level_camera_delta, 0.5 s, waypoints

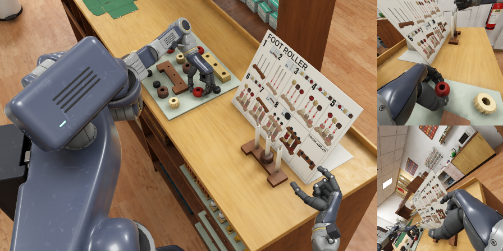R 225 950 558, -49 1 87, 87 0 49, 50, tips 15 3 124, 15 91 125, 6 44 75, -10 40 66, -21 39 60. L -71 1093 1039, -21 87 -46, -91 0 42, 35, tips 15 -21 124, 24 -71 125, 6 -71 125, -9 -40 63, -21 -39 57. Base. Camera 1972, -8 78 62, 100 10 0

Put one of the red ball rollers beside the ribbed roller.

R500500500m500500500r500500499l501500499 L510450490500500500485t502481496i499510498m500510497r500499495l501499497 B500500500
